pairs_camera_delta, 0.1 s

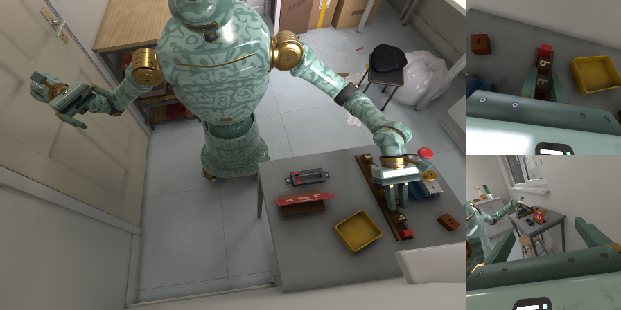R -393 -130 622, 90 37 -23, -44 77 -47, 110. L 498 151 650, 16 98 10, -99 16 1, 23. Base. Camera 732, -9 -50 -86

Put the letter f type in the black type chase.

R: position x=+0 y=+0 z=+0 | L: position x=-15 y=-19 z=-20 rotation rx=+0.6 ry=+3.2 rz=+5.4 grip=-10 | base forward=+0 left=+0 turn_left=+0.0
